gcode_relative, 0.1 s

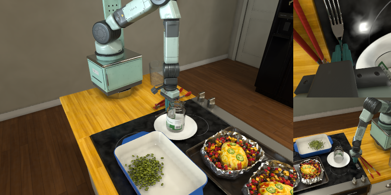R 373 86 16, 0 0 -100, 100 -8 0, 7. Camera 990 -536 611, -68 52 -52, 62 78 -2

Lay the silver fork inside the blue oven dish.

G91 G1 X0.0 Y0.0 Z6.7 A0.0 B0.0 C0.0 S0.0
